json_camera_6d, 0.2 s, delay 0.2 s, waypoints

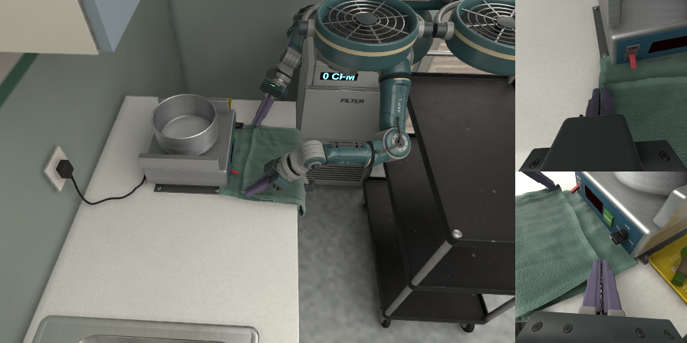R -3 -162 1207, -47 87 13, -79 -48 38, 1. L -22 56 1037, -68 42 60, 12 -74 66, 3. Camera 1796, 0 -62 -79
{"right": {"position": [-0.003, -0.162, 1.207], "rotation": [-0.398, -0.078, -0.914, -0.790, -0.479, 0.384], "gripper": 0.001}, "left": {"position": [-0.022, 0.056, 1.037], "rotation": [-0.722, -0.522, -0.453, 0.120, -0.740, 0.661], "gripper": 0.003}}

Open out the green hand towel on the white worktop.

{"right": {"position": [-0.002, -0.161, 1.206], "rotation": [-0.397, -0.078, -0.915, -0.789, -0.479, 0.383], "gripper": 0.000}, "left": {"position": [-0.021, 0.054, 1.035], "rotation": [-0.712, -0.530, -0.460, 0.113, -0.733, 0.671], "gripper": 0.005}}
